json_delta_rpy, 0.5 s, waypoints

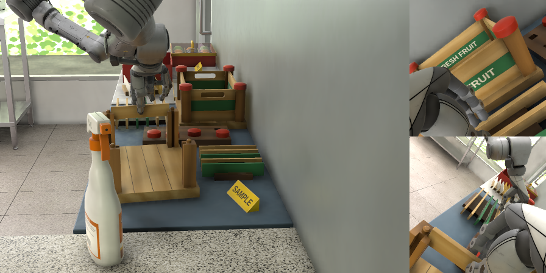R 445 -33 938, 1 9 -100, 4 99 9, 2, tips 17 41 134, 26 60 135, 7 59 135, -11 47 60. L 553 297 875, 7 -2 -100, -99 15 -7, 13, tips 16 -36 135, 25 -65 135, 7 -65 135, -11 -44 72. Base. Camera 229 -1400 1336, 26 91 -33, 96 -27 1

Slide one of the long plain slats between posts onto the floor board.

{"right": {"position": {"x": -0.1, "y": 0.6, "z": -26.6}, "grip": 0.00, "thumb": {"thumb_x": -1.0, "thumb_y": 18.3, "thumb_z": -7.0}, "index": {"index_x": -2.0, "index_y": -7.9, "index_z": -3.5}, "middle": {"middle_x": -1.0, "middle_y": -7.8, "middle_z": -3.3}, "ring": {"ring_x": 0.0, "ring_y": 0.1, "ring_z": 0.0}}, "left": {"position": {"x": 20.8, "y": -2.3, "z": -12.3}, "rotation": {"roll": 0.0, "pitch": 0.1, "yaw": 0.5}, "thumb": {"thumb_x": 0.1, "thumb_y": 0.5, "thumb_z": -0.5}, "index": {"index_x": 0.0, "index_y": -0.2, "index_z": 0.1}, "ring": {"ring_x": 0.0, "ring_y": -0.1, "ring_z": 0.0}}, "base": {"forward": 0.1, "left": 0.0, "turn_left": 0.0}}
